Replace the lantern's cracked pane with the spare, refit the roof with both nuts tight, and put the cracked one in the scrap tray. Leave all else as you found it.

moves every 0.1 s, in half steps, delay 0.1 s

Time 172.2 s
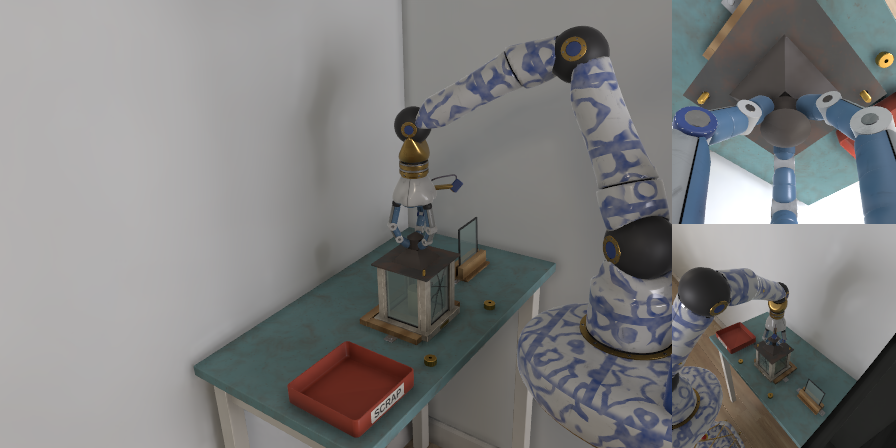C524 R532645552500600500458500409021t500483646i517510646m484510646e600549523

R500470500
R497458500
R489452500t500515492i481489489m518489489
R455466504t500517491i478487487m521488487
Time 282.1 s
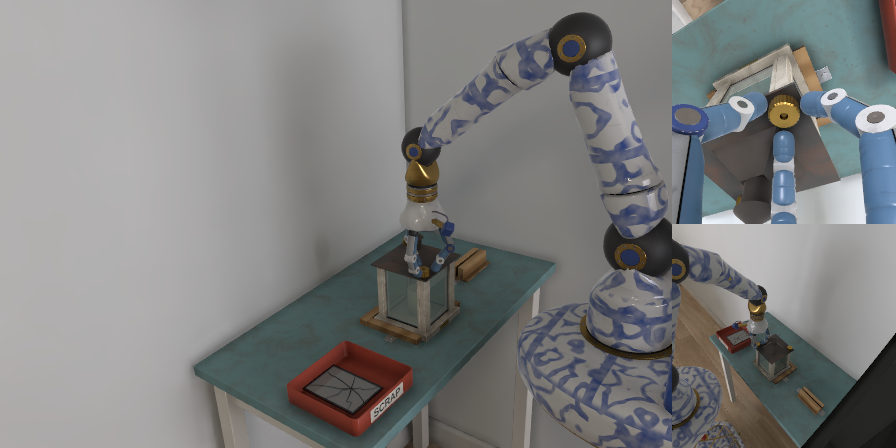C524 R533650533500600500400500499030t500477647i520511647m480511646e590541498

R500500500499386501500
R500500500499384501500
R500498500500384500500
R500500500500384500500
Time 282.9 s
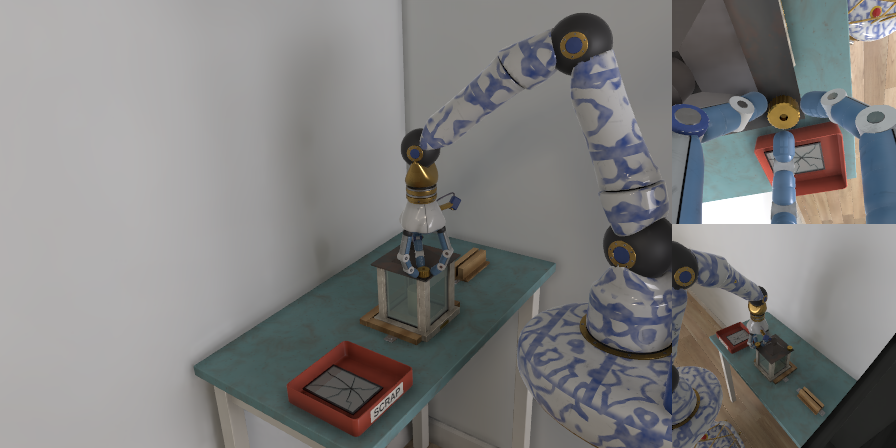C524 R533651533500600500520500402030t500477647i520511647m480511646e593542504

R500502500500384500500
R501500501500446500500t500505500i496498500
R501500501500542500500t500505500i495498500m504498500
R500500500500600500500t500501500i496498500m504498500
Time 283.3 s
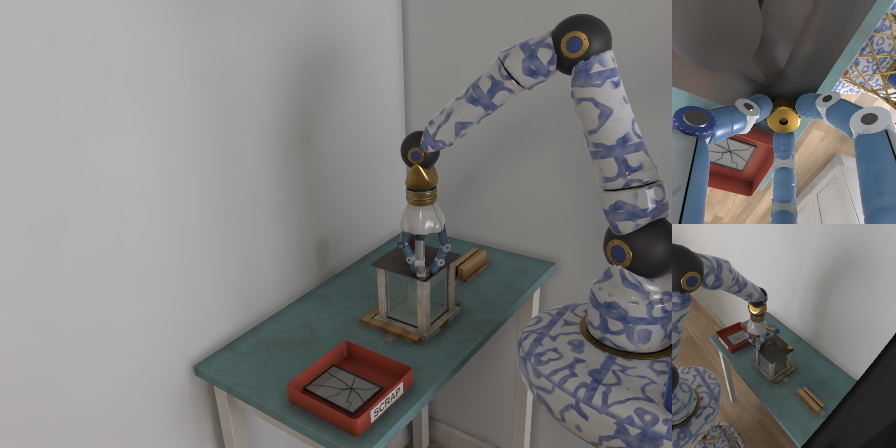C524 R533652533501600500567499426022t500481647i517509647m483510646e594542507

R501500499500616500500i498499500m499500500
R501500499500616500500t500506497i493497496m506496497
R500500500501616499500t500512495i487494493m511493494
R500500500500616497500t500516493i484492491m516490491
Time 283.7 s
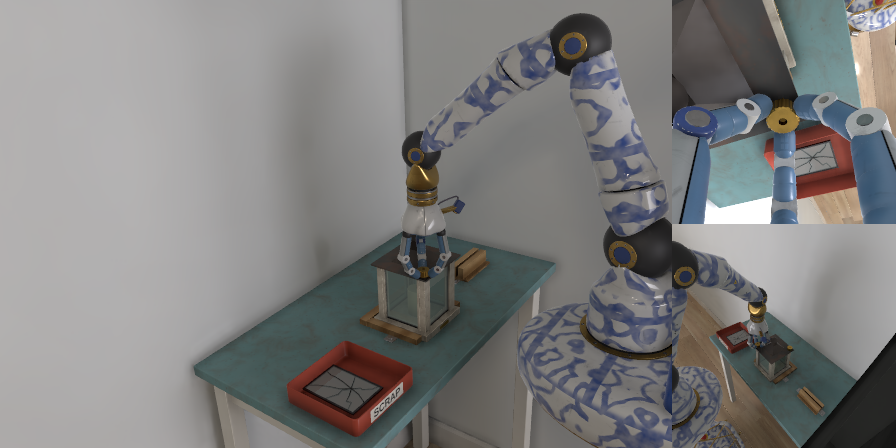C524 R533652533500600500487500401019t500482647i515508646m485510646e592542504

R499498499500614500500
R500498500500616500500m514489491
R500498500500616500500
R500498500500616500500t500513494m514488491
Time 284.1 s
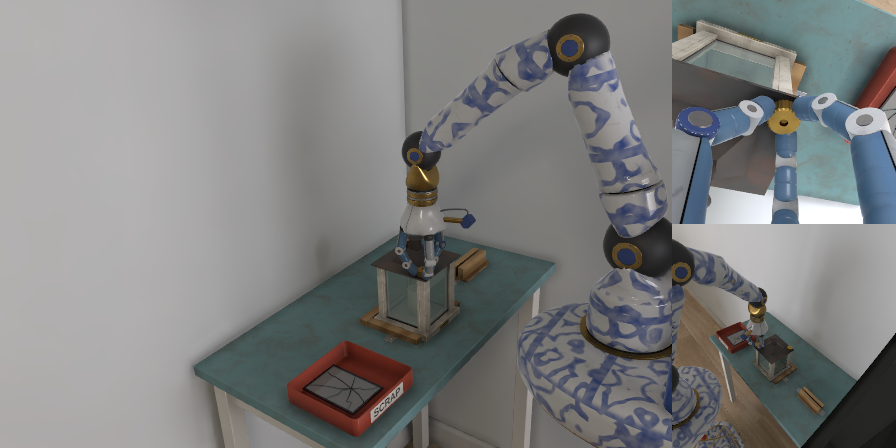C524 R533652533500600500415500448017t500484647i514508646m486510646e591541501

R500498500500614500500
R500498500499616499500
R500498500499616499500
R500498500500616500500
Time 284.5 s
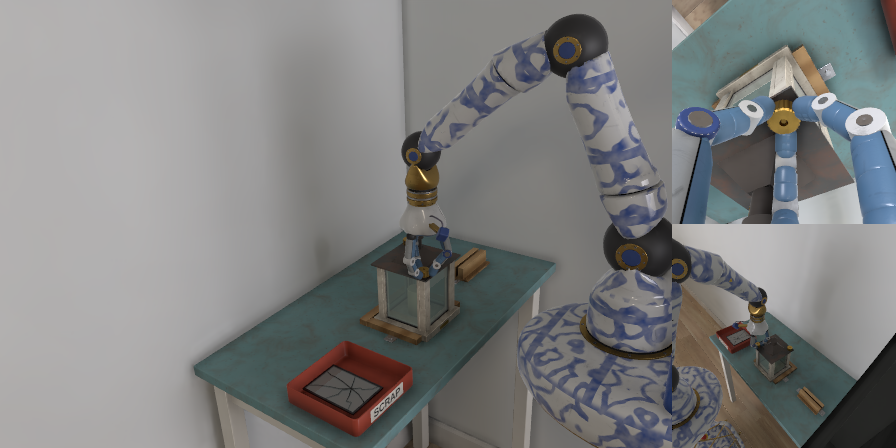C524 R533652533500600500406500533017t500484647i514508646m486510646e589541498

R500498500501616499500
R500498500501616499500m513487491
R501498499500614500500
R501498499500614500500
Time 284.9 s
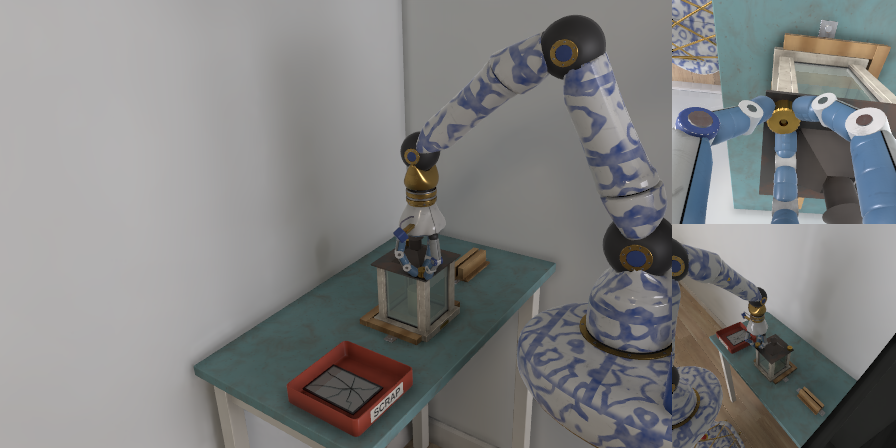C524 R533652533500600500476500597017t500484647i514508646m486510646e587541495

R501498499500616500500
R501498499500616500500
R501498499500616500500
R501498499501616499500
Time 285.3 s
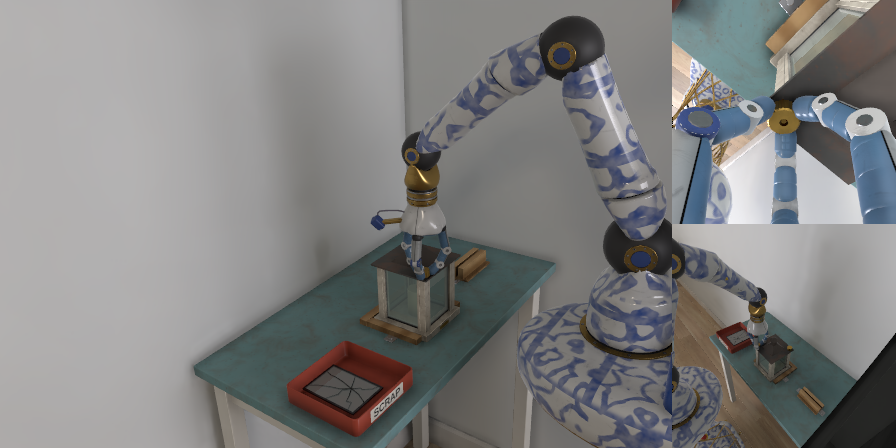C524 R533652533499600500551500586017t500484647i514508646m486510646e586541493

R501498499501616499500
R501500499500616500500
R500500497500616500500i485494492m513489492
R500498497499616499500t500506498i493497497m506494497
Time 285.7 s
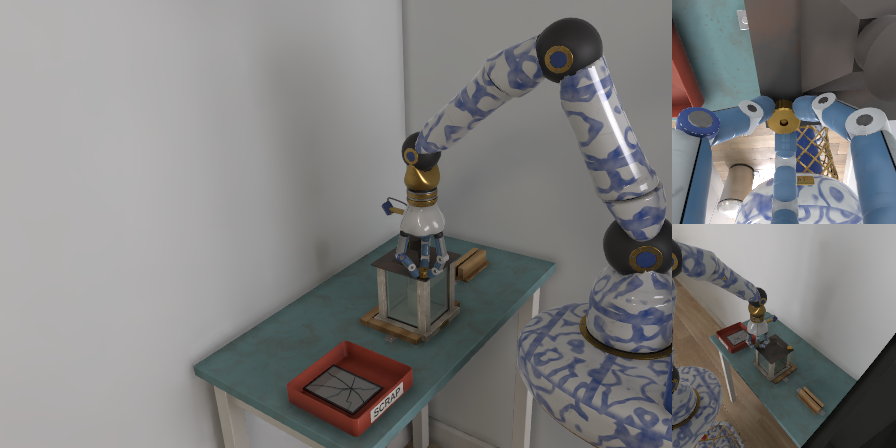C524 R533652533500600500600500504017t500484647i514508646m486510646e583542490

R500498497499614499500t500499500i500499500m499500500
R500500497501584499500i501500500m499500500
R500500497501538499500t500498500i501501500m498500500
R500500500t500498500m498501500
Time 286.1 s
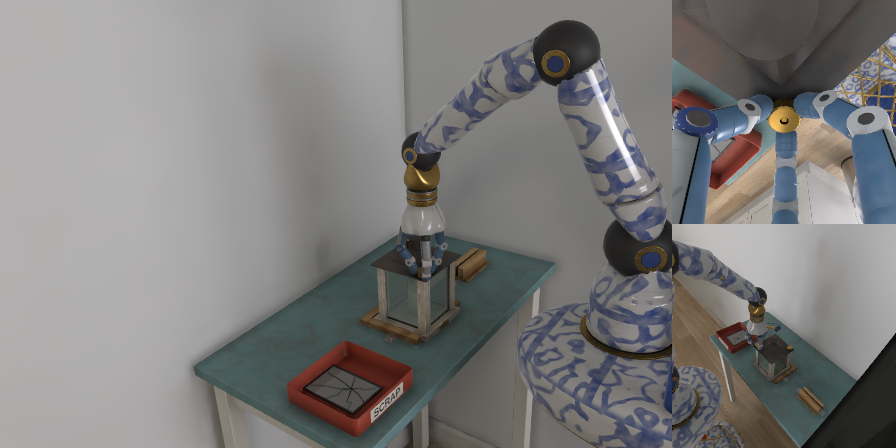C524 R533652532500600500585500447021t500482647i517508647m485511646e582542488

Rt500497500i501502499m497502500
Rt500494499i503503499m496501500
Ri504504499
R500498500500474500500i502502500
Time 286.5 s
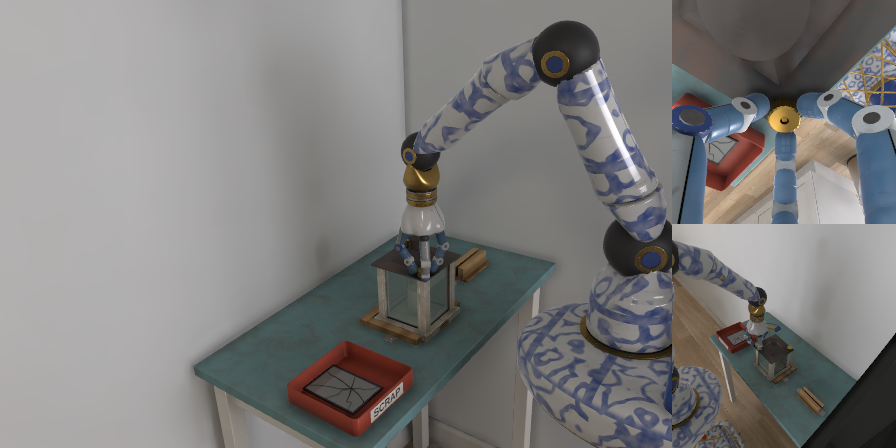C524 R533652532500600500584500446029t500476646i519511646m481512646e582542488

R500492500500428500500t500499500
R500490500500396500500t500501500
R500492500499388501500
R500494500499386501500
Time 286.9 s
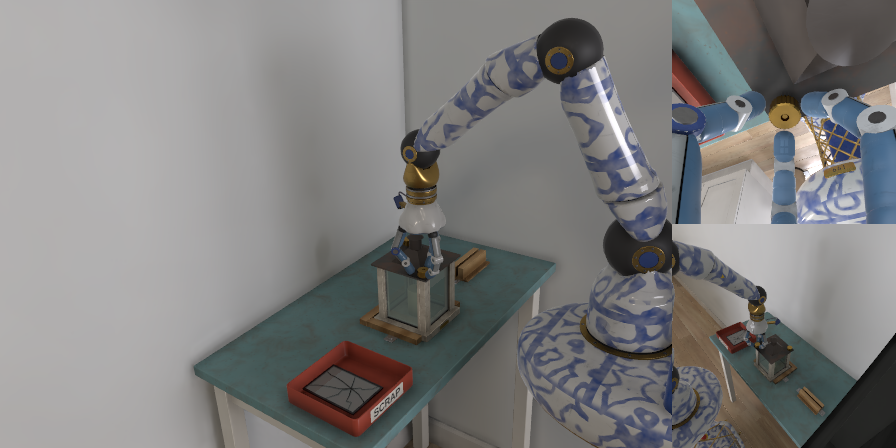C524 R533651532500600500600500501031t500476646i520512646m480512646e583542489

R501496501500386500500
R501500501500386500500
R500500500499386501500
R500500500499388501500
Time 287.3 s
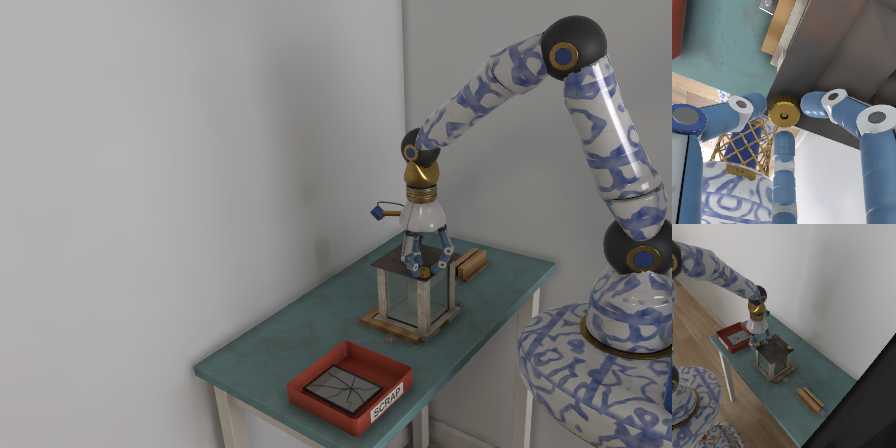C524 R533650533500600500564500577030t500476646i520512646m480512646e586541492

R500500500500386500500
R500500500500386500500
R500498500499388501500
R501498501499388501500
